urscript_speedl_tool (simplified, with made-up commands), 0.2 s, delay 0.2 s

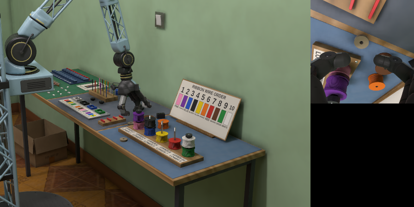R -112 761 2191, 14 99 -8, 55 -1 84, 41, tips 0 -33 158, 30 119 162, 0 31 160, -30 120 161. Base. Camera 821, 0 31 95, 100 -1 0

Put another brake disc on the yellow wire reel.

speedl(in_tool([-0.001, 0.001, 0.004, 0.00, 0.00, 0.00]), a=5)
rq_move(186)
set_thumb([0.000, 0.000, 0.000])
set_index([0.000, 0.008, -0.009])
set_middle([0.000, 0.000, 0.000])
set_ring([0.000, 0.000, 0.000])
set_base([0.000, 0.000, 0.00])
